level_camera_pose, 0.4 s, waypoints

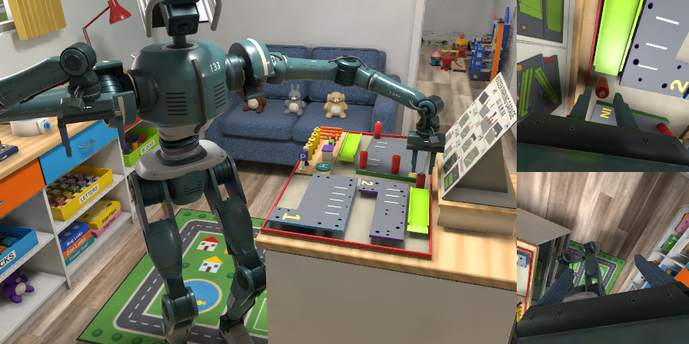R -397 453 1030, -1 100 0, -95 -1 -32, 110. L 499 710 1360, 0 100 -1, -95 0 32, 40. Base. Camera 800, -1 46 89, 100 3 0
R401613508499600500405499468110 L625677590500600499405500532040 B500500500

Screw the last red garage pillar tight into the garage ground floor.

L625686590500600499405500532040
